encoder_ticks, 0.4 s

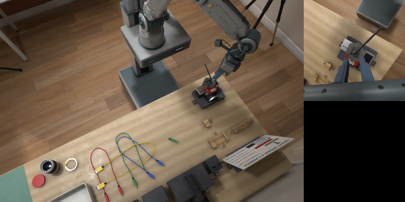R joints -2 22 23 96 -21 76 -2, 514 106 1029, -8 -27 -96, -56 81 -18, 22. Torso joints 475. Base. Camera 820 -374 1841, -37 17 -91, 46 89 -2
2027,2301,2307,3138,1804,2908,2028,22,475,0,0,2048

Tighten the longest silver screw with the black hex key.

2151,2280,2414,3177,1825,2851,1433,22,475,0,0,2048
